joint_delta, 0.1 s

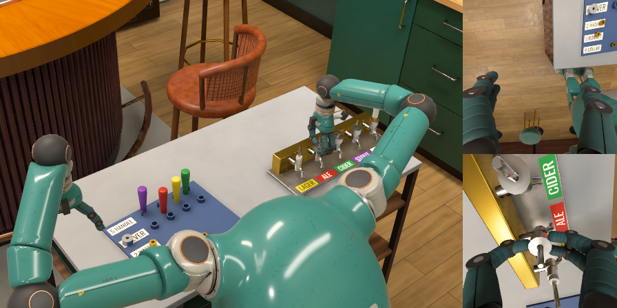R joints 104 94 -90 93 -77 76 27, 496 -447 87, 0 0 -100, -99 12 0, 25, tips 0 -22 130, 12 19 131, -12 19 131. L joints 133 124 -75 123 -58 116 -56, 276 421 308, 0 -1 -100, 0 -100 1, 126, tips 0 75 145, 12 -74 147, -12 -74 147. Torso joints 414. Base. Camera -745 634 1335, 67 -41 -62, -50 -87 4

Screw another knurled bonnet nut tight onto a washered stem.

R497499505500498502777485t500505498i500495498m500496498 L500500500500500500499500
